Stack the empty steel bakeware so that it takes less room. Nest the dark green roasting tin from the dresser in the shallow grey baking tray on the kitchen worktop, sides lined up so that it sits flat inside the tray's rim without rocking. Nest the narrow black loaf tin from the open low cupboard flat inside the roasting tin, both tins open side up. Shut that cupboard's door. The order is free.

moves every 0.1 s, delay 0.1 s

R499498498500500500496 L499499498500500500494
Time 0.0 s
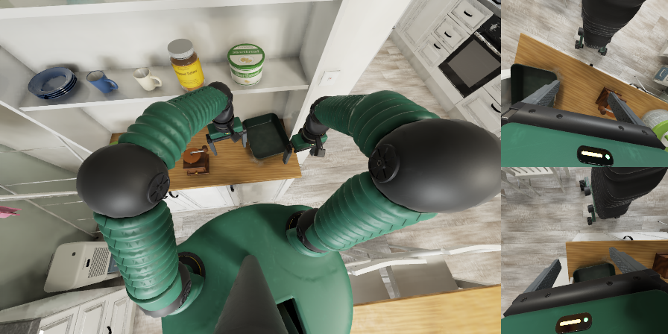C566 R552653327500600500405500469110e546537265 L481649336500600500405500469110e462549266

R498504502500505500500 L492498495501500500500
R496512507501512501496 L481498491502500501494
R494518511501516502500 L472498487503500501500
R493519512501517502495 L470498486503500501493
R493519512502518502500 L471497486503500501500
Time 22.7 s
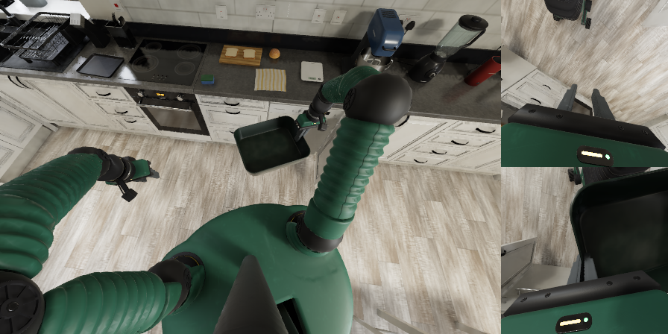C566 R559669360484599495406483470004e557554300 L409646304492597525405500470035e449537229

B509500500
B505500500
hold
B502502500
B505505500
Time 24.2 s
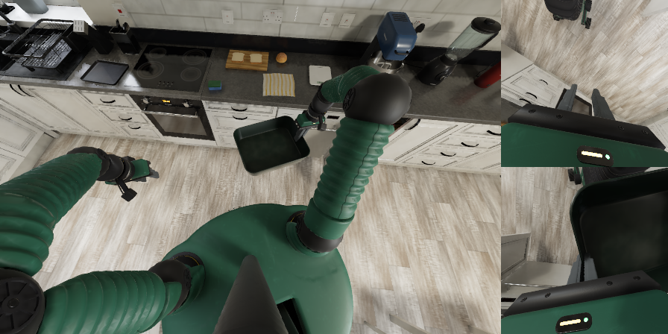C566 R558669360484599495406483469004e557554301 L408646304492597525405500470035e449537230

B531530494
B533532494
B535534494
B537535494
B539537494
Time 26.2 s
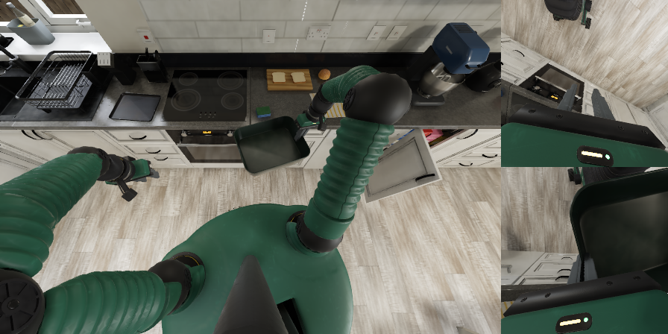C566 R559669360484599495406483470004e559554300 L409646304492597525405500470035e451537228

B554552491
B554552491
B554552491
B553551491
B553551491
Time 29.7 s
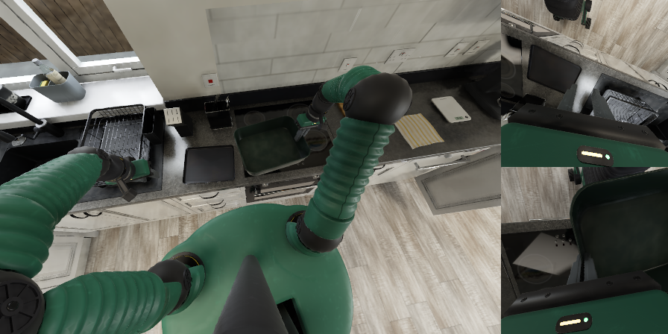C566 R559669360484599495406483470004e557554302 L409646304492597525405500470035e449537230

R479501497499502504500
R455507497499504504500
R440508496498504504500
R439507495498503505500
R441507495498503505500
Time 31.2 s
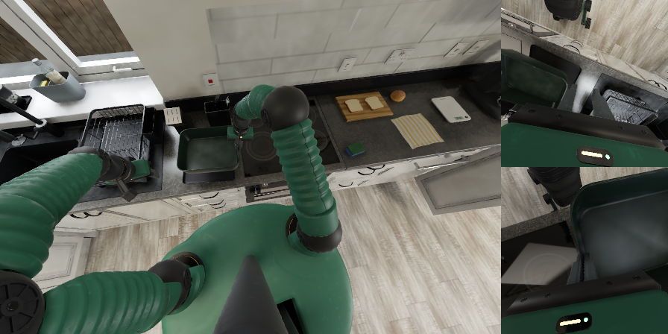C566 R484688358486599498401486493004e520565308 L409646304492597525405500470035e449537230

R483522499500500505500
R493527499
R498529500
R501529499
R502527500
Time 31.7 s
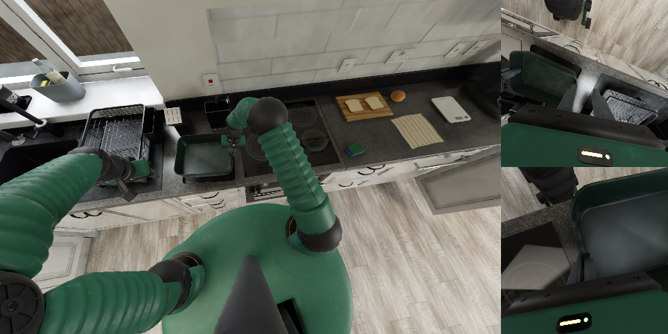C566 R477704358486599498401486493004e513576313 L409646304492597525405500470035e449537230

R501515499
R501502499
R500495499
hold
hold
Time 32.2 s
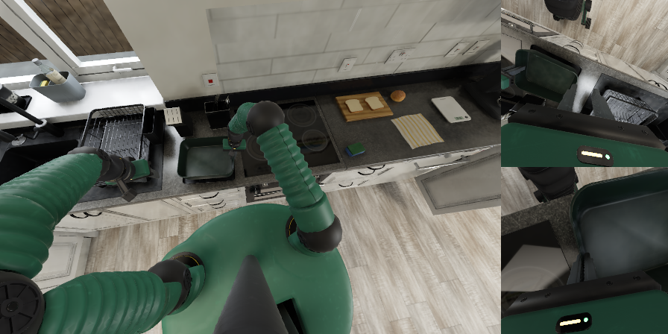C566 R478711358485599499401485493004e512582316 L409646304492597525405500470035e449537230

hold
R500497499500500505500
R500499498
R500501497
R499501497
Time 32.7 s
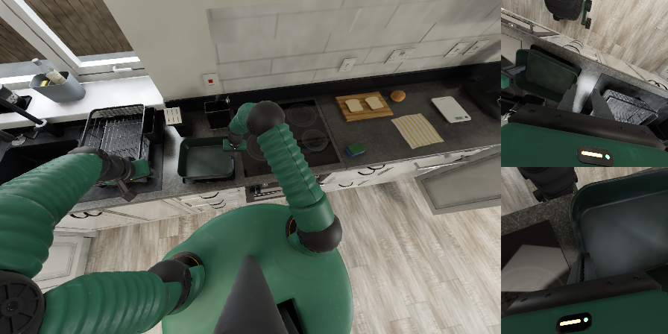C566 R478712358485599499401485493004e512582316 L409646304492597525405500470035e449537230

R498501499
R497501499
R498501498
R499501498
R499501499
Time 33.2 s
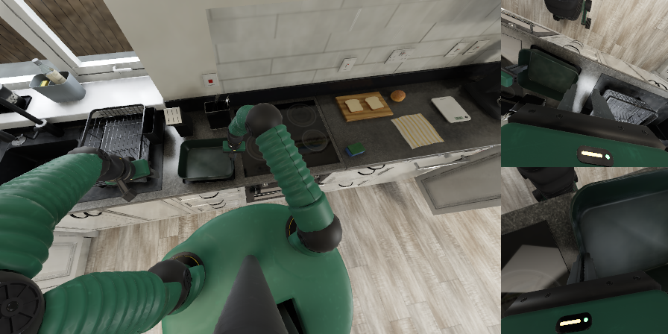C566 R477715357485599499401485493004e511585317 L409646304492597525405500470035e449537230

R500501499
R500501498
R500501498
R500501498
R500500499
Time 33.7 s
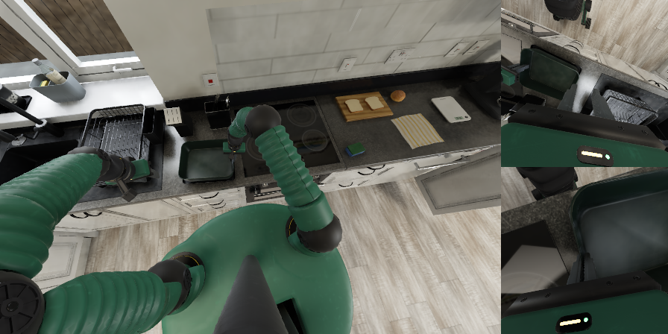C566 R477718357485599499401485493004e511587318 L409646304492597525405500470035e449537230

R500500499
R500501499
R500501498
hold
hold
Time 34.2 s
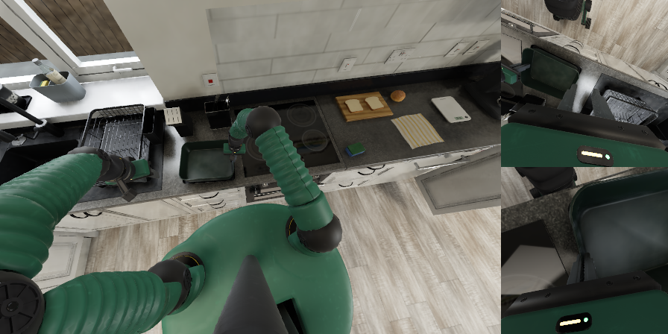C566 R477721358484599499402484493004e511589319 L409646304492597525405500470035e449537230

hold
hold
hold
R500497499
R501501498500500499522
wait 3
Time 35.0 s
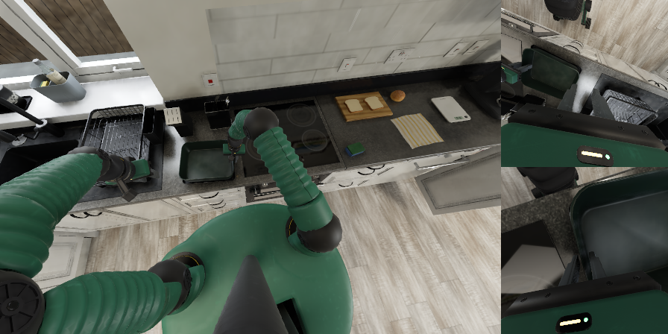C566 R477721358485599499401485493026e510590319 L409646304492597525405500470035e448537231

R501496500
R504480500
R507462499500500501500
R508454499
R509455498
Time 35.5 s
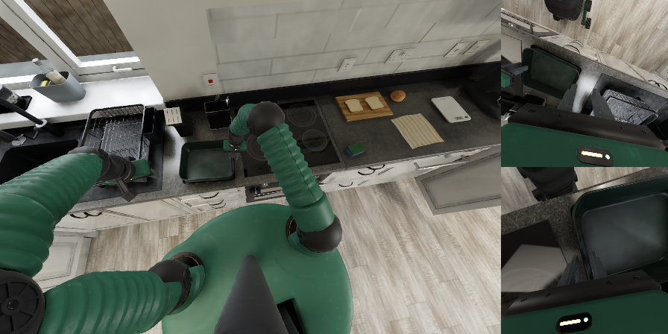C566 R478711358484599500402484493026e512583317 L409646304492597525405500470035e449537231

R514458497500500499500
R520461496500501498500
R530465494501501498500
R539468491501501497500
R544469490502501497500
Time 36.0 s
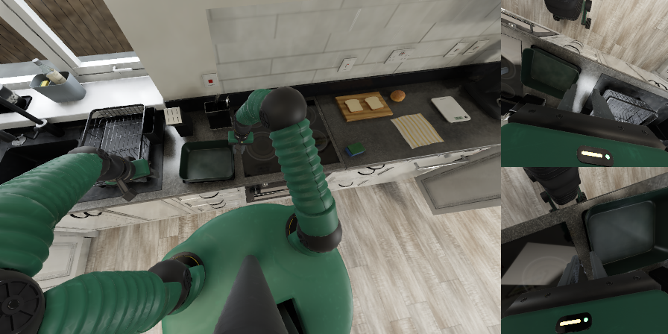C566 R489691356486599502401486494026e520566309 L409646304492597525405500470035e449537231

R545469489502501497500
R545470489501501497500
R544470490501501497500
R544470490502501497500
R544469490502501497500
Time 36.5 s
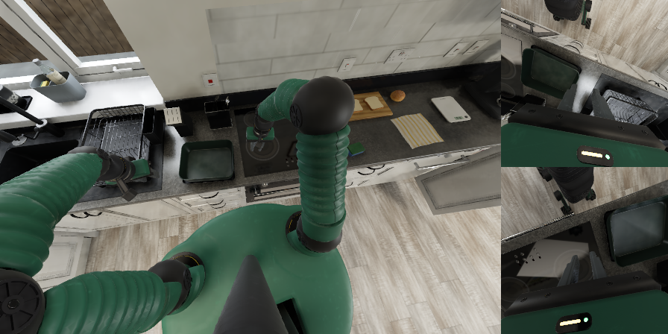C566 R511675351490599506401491496026e531551297 L409646305492597525405500470035e448537231

R544469489501501497500
R544469489501501497500
R545470489502501497500
R545470490502501497500
R544470490502501497500
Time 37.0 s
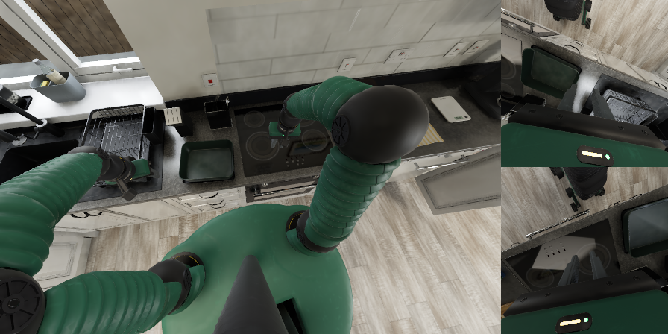C566 R534659345495599510400495497026e541541280 L409646305492597525405500470035e448537231

R544469490502501497500
R544469489501501497500
R541471490501501497500
R527482493
R510493497
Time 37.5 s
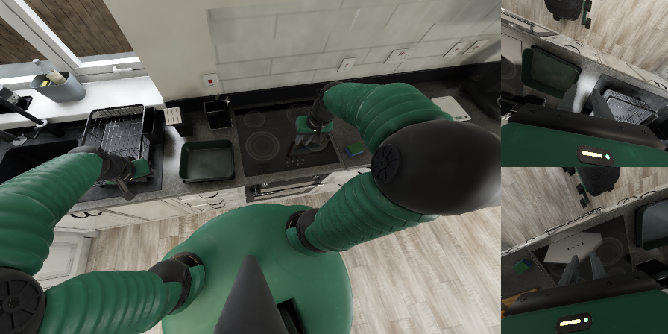C566 R556644341499599514400499499026e547537265 L409646305492597525405500470035e448537232

hold
hold
hold
hold
hold
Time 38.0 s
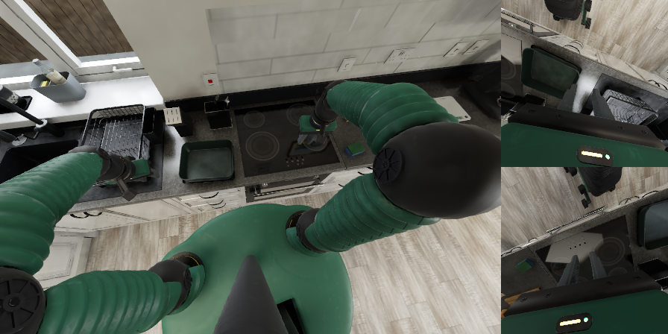C566 R557644340499599514400500499026e548537263 L409646305492597525405500470035e448537231

R501498498
hold
hold
hold
B500499500
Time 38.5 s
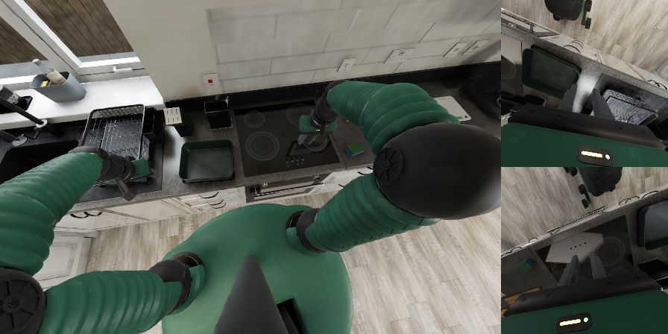C566 R557644340499599514400500499026e547537263 L409646305492597525405500470035e448537232

B498495500
B496489499
R503499498 B494483499
B492478499
B490473498
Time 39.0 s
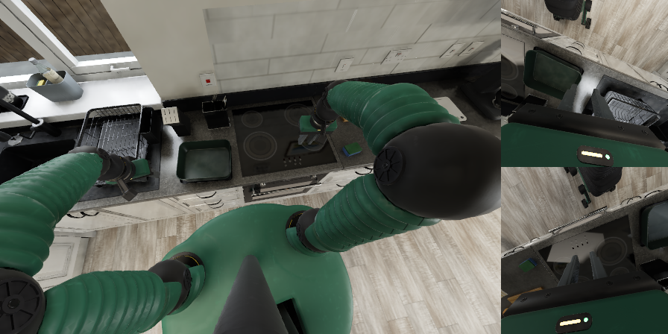C566 R558643340500599514400500499026e549537264 L410647305492597525405500470035e449537232

B488467497
B486462497
B485458498
B483454497
B482450496
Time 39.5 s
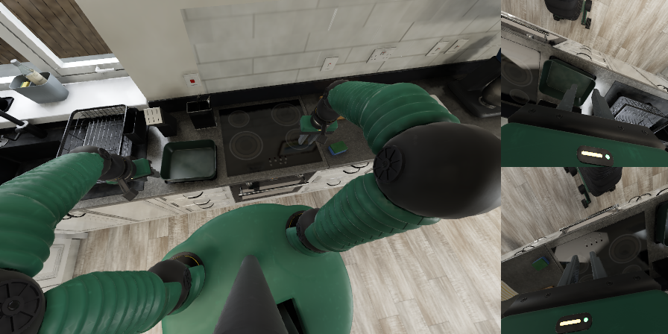C566 R558644341500599514400500499026e546537264 L410646305492597525405500470035e447537232

B480446496
B479443497
B478440496
B477437496
B476435496
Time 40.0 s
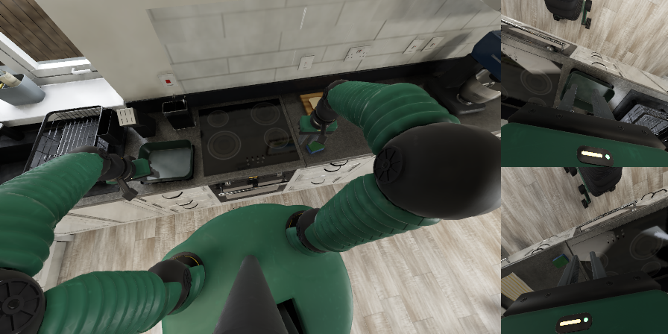C566 R557643340500599514400500499026e545537264 L410646305492597525405500470035e445537232

B476434496
B476433495
B475433495
B475433496
B476433496
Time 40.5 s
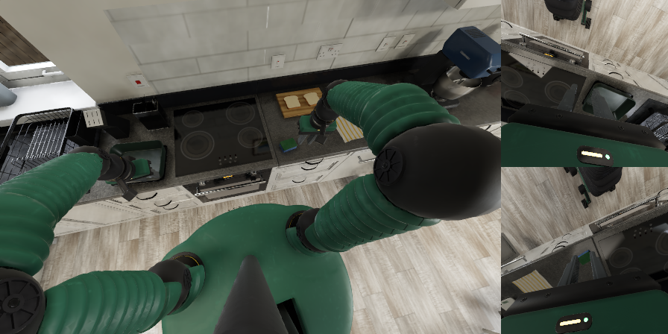C566 R557644340499599514400500499026e544537263 L409646305492597525405500470035e444537232

B476434495
B476435495
B477437496
B478439496
B479442496
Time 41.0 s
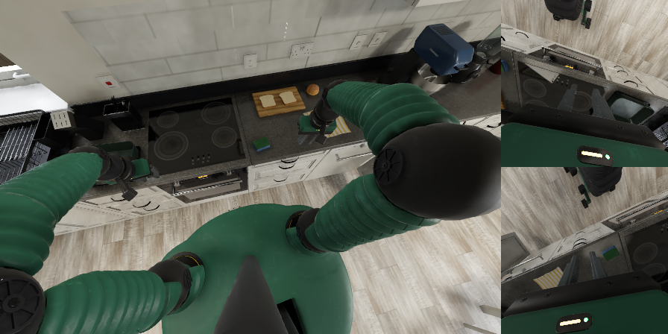C566 R556644340499599514400499499026e543537264 L409646305492597525405500470035e444537232

B480446497
B481449497
B483453497
B484457497
B486462497
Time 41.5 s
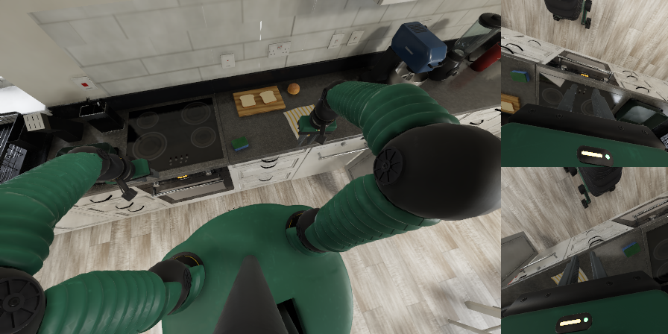C566 R556644340499599514400499499026e544537263 L408646305492596525405499470035e444537232

B488467498
B490472498
B492477498
B494483499
B495488499
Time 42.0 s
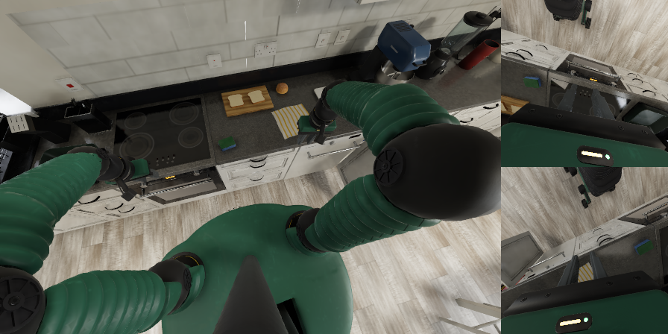C566 R556644340499599514400499499026e545537263 L408646305492597525405499470035e445537232

B497494500
B499497500
B499495499
B497489499
B494484499
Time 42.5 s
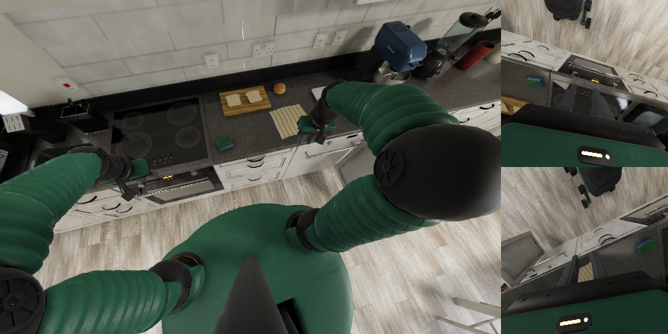C566 R557643340500599514400500499026e548537263 L409646305492597525405500470035e448537232

B492478499
B490472499
B488467498
B487462498
B485458498
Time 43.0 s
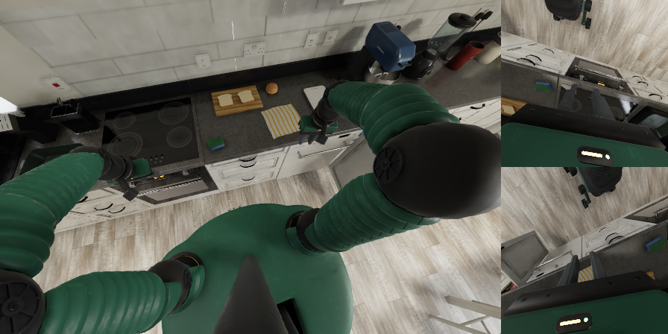C566 R558643341500599514400500499026e547537264 L410646305492597525405500470035e447537232

B483454497
B482450497
B481446497
B479443496
B478440496
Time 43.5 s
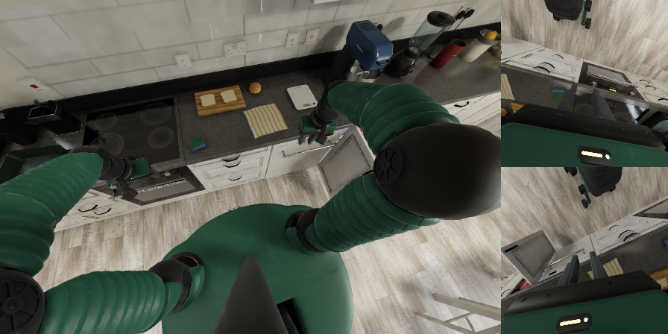C566 R558643340500599514400500499026e549537264 L410646305492597525405500470035e450537232

B478437496
B477435496
B476434496
B476433496
B476432496
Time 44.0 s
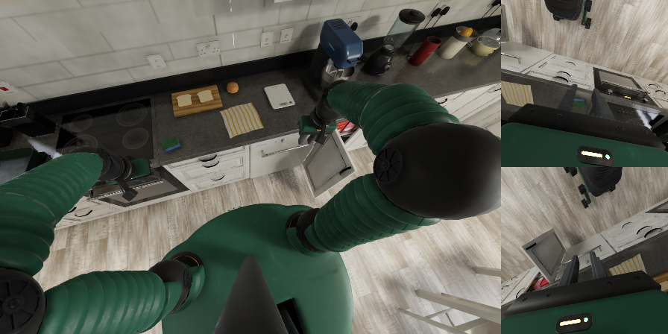C566 R557644340500599514400500499026e548537263 L409646305492597525405500470035e449537232

B475432496
B475433496
B476433496
B477435496
B478437496
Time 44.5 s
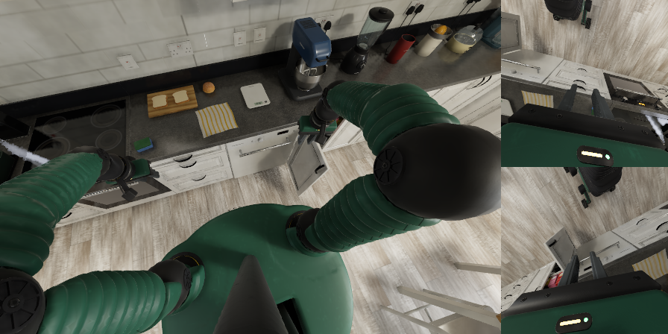C566 R557644340499599514400500499026e547537264 L409646305492597525405500470035e448537232

B478439496
B479441497
B480445497
B482449497
B483453497
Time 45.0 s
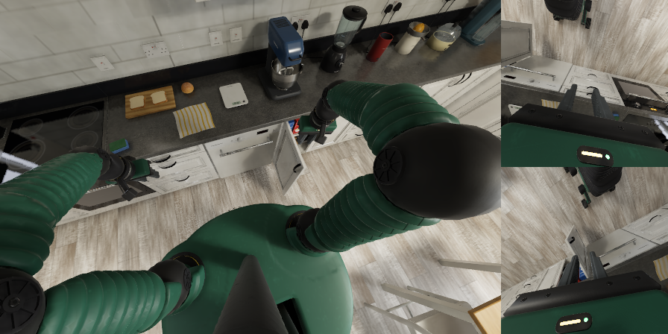C566 R556644340499599514400499499026e543537263 L408646305492597525405499470035e444537232

B484457497
B486461498
B488466498
B490471498
B492476498
